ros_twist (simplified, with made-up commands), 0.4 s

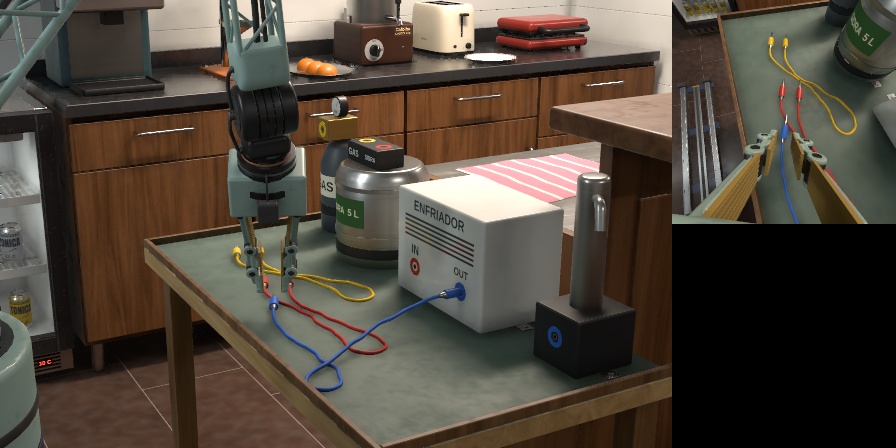R 610 423 70, 17 37 -92, 91 -42 0, 28. Camera -10 -1033 651, 43 85 -30, 89 -46 -1

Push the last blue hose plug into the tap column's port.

twist: {linear: {x: 0.002, y: 0.016, z: -0.022}, angular: {x: -0.08, y: 0.06, z: 0.00}}
gripper: {position: 0.024}
